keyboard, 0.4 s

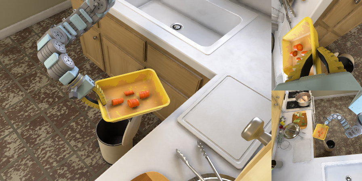R -139 809 573, 65 71 -28, -75 53 -40, 1. Camera 1778, 0 78 62, 100 1 0

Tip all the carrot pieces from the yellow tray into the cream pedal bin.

> a65 f51 w45 e3 x1
